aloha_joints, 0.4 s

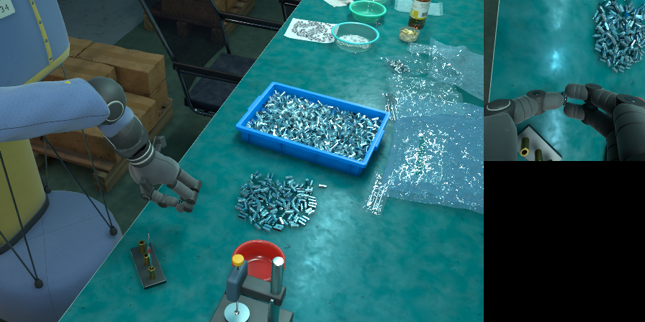R joints 99 57 -110 121 -55 -10 145, 717 -230 79, 30 27 -92, 94 6 32, 0, tips 0 -13 159, 15 10 160, -15 10 160. Torso joints 612. Camera 1170 -1036 978, -27 72 -64, 93 37 2
[1.736, 0.989, -1.923, 2.116, -0.956, -0.181, 2.530, 0.00, 0.000, -0.013, 0.159, 0.015, 0.010, 0.160, -0.015, 0.010, 0.160, 0.612]

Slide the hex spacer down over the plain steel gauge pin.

[1.675, 1.150, -1.902, 2.211, -0.747, -0.328, 2.589, 0.00, 0.000, -0.013, 0.158, 0.015, 0.008, 0.159, -0.015, 0.009, 0.159, 0.615]
